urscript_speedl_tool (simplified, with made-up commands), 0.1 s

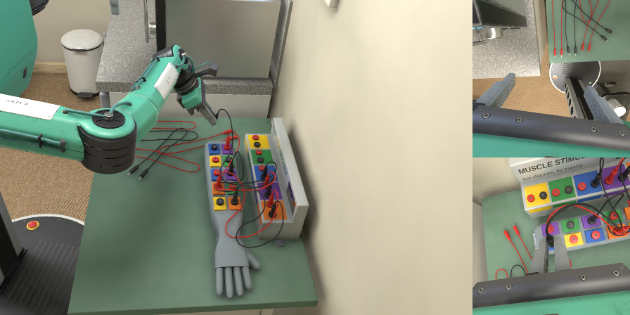R 3 747 987, 56 83 5, 8 1 -100, 10. L -270 520 1191, 0 100 0, -12 0 -99, 110. Camera 931, 6 67 74, 100 -10 0

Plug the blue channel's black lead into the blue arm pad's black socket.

right: speedl(in_tool([-0.092, -0.008, 0.124, 0.04, 0.68, -0.07]), a=5)
right: rq_move(255)
left: speedl(in_tool([0.000, 0.000, 0.000, 0.00, 0.00, 0.00]), a=5)
left: rq_move(0)
